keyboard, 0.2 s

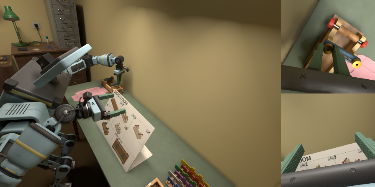R -67 387 493, 83 7 55, 55 3 -83, 110. L -141 649 1186, 0 100 0, -50 0 -87, 21. Base. Camera 770, 6 55 83, 99 -11 0

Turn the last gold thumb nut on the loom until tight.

L> e7 x8
